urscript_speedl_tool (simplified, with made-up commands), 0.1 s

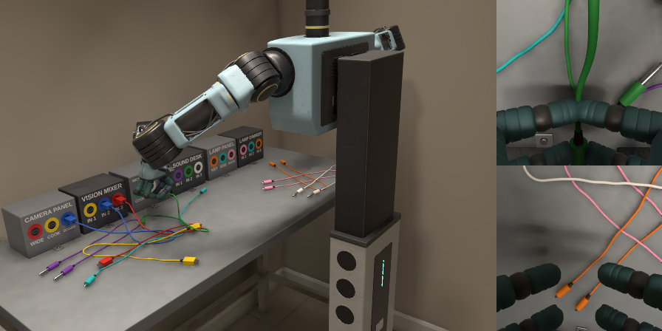R 198 501 1751, 0 100 0, -42 0 -91, 24, tips 19 -20 109, 19 20 109, -19 20 109, -19 -20 109. L -307 586 1369, 0 100 0, -65 0 -76, 0, tips 19 4 107, 19 -5 107, -19 -11 107, -19 11 107. Base. Camera 641, -1 33 94, 100 4 0

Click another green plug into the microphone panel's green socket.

right: speedl(in_tool([0.000, 0.000, 0.000, 0.00, 0.00, 0.00]), a=5)
right: rq_move(200)
right: set_thumb([0.000, 0.000, 0.000])
right: set_index([0.000, 0.000, 0.000])
right: set_middle([0.000, 0.000, 0.000])
right: set_ring([0.000, 0.000, 0.000])
left: speedl(in_tool([-0.016, 0.009, -0.003, 0.01, -0.05, 0.05]), a=5)
left: rq_move(255)
left: set_thumb([0.000, 0.000, 0.000])
left: set_index([0.000, 0.000, 0.000])
left: set_middle([0.000, 0.000, 0.000])
left: set_ring([0.000, 0.000, 0.000])
set_base([0.000, 0.000, 0.00])
